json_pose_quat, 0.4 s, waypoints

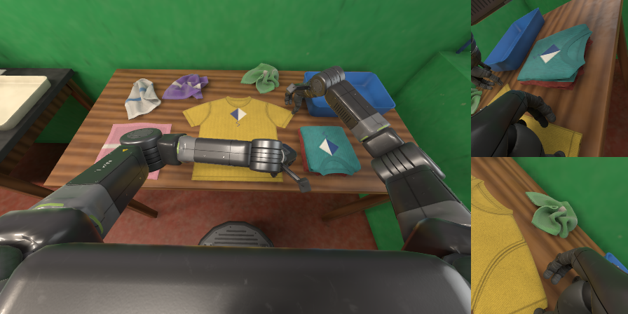R 636 -229 50, 0 1 -100, 98 21 0, 43, tips 15 18 124, 24 76 125, 6 76 125, -10 40 66, -21 39 59. L 333 -146 52, 0 0 -100, -71 70 0, 43, tips 15 -18 124, 24 -75 125, 6 -76 126, -10 -40 66, -22 -39 60. Base. Camera 82 0 565, 50 1 -87, 2 -100 0
{"right": {"position": [0.636, -0.229, 0.050], "rotation": [0.001, -0.627, -0.779, -0.003], "gripper": 0.043, "thumb": [0.015, 0.018, 0.124], "index": [0.024, 0.076, 0.125], "middle": [0.006, 0.076, 0.125], "ring": [-0.010, 0.040, 0.066], "little": [-0.021, 0.039, 0.059]}, "left": {"position": [0.333, -0.146, 0.052], "rotation": [0.001, 0.385, -0.923, -0.002], "gripper": 0.043, "thumb": [0.015, -0.018, 0.124], "index": [0.024, -0.075, 0.125], "middle": [0.006, -0.076, 0.126], "ring": [-0.010, -0.040, 0.066], "little": [-0.022, -0.039, 0.060]}, "base": [0.000, 0.000, 0.000]}

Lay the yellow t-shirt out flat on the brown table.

{"right": {"position": [0.633, -0.225, 0.017], "thumb": [0.015, 0.017, 0.124], "middle": [0.006, 0.076, 0.126], "ring": [-0.010, 0.041, 0.066]}, "left": {"position": [0.337, -0.142, 0.018], "thumb": [0.015, -0.017, 0.124], "little": [-0.022, -0.039, 0.059]}}
